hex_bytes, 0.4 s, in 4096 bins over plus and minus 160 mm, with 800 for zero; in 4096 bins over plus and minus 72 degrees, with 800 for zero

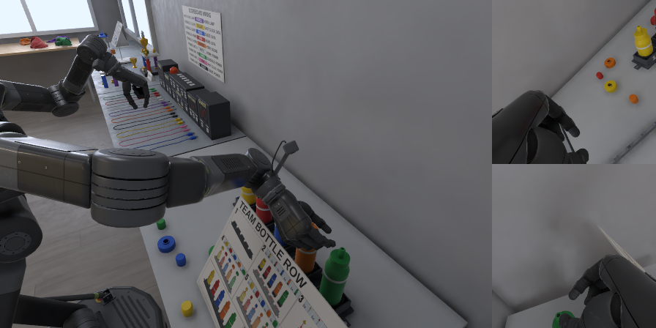R 170 466 416, 79 61 -1, -1 0 -100, 11, tips 15 29 124, 15 65 125, 6 44 72, -10 41 66, -21 39 59. L -389 381 964, 0 100 0, -95 0 -32, 8, tips 15 -30 125, 15 -63 126, 6 -43 75, -10 -40 66, -22 -39 59. Base. Camera 732, -1 56 83, 100 1 0

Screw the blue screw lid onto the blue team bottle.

8008027F98008008004327FF63E80783F9E980B7E69C6A998008008008008008008008077FE800800800EAD800800800800800800800800800800800800800800800800800800
